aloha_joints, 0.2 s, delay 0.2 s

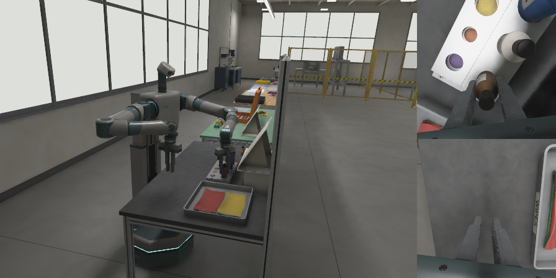R joints 84 78 -85 127 -92 90 -47, 438 -426 158, 0 0 -100, 100 9 0, 20. L joints 84 3 -98 76 -94 81 -141, 623 -84 68, 0 0 -100, 58 82 0, 37. Torso joints 737. Base. Camera 1399 -1708 832, -46 84 -29, 87 49 3
[1.469, 0.050, -1.703, 1.332, -1.640, 1.411, -2.462, 0.29, 1.463, 1.370, -1.489, 2.216, -1.605, 1.570, -0.819, 0.16, 0.737, 0.000, 0.000, 0.000]

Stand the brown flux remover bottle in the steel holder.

[1.459, 0.049, -1.709, 1.328, -1.649, 1.403, -2.463, 0.24, 1.463, 1.370, -1.489, 2.216, -1.605, 1.570, -0.819, 0.16, 0.737, 0.000, 0.000, 0.000]
